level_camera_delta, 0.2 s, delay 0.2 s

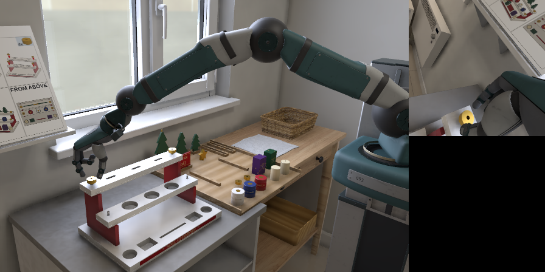R -290 438 863, -1 100 0, -99 -1 14, 18, tips 15 23 125, 15 70 126, 6 43 74. Base. Camera 1439, 1 35 94, 100 -3 0

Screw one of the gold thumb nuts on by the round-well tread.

R539455471501495500506t500496500i500504500m500500500
